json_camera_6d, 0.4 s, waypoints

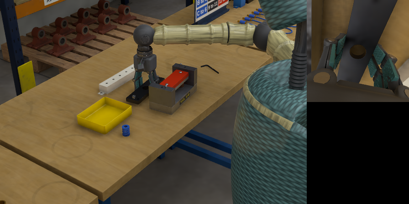R -30 -61 2112, 2 86 51, -87 -23 43, 58. Base. Camera 1051, -3 -86 -51
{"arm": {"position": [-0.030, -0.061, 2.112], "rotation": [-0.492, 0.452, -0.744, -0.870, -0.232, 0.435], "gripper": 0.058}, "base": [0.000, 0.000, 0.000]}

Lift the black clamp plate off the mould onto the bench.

{"arm": {"position": [-0.029, -0.055, 2.115], "rotation": [-0.492, 0.452, -0.744, -0.870, -0.232, 0.435], "gripper": 0.048}, "base": [0.000, 0.000, 0.000]}
